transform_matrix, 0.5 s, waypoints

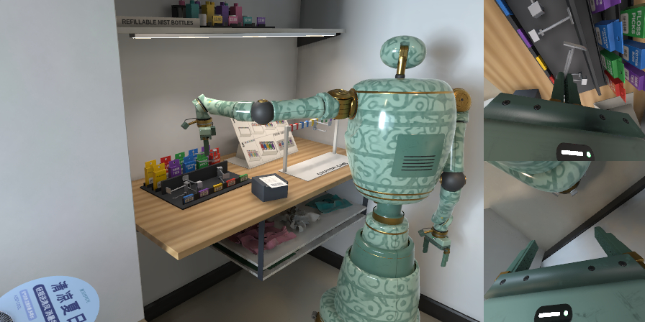R 87 -311 468, 0 0 -100, 98 18 0, 110. L 192 764 987, 1 -6 -100, 100 4 1, 4. Base. Camera -1395 764 1500, 94 -9 -33, -9 -100 1
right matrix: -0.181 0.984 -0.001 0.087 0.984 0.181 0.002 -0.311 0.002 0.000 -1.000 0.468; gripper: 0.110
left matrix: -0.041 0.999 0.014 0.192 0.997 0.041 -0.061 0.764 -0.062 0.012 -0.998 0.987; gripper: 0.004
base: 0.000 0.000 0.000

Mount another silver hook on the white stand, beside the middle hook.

right matrix: -0.181 0.984 -0.001 0.087 0.983 0.181 0.003 -0.311 0.003 0.000 -1.000 0.467
left matrix: -0.417 0.909 0.024 0.230 0.908 0.417 -0.046 0.691 -0.052 0.003 -0.999 1.088; gripper: 0.000
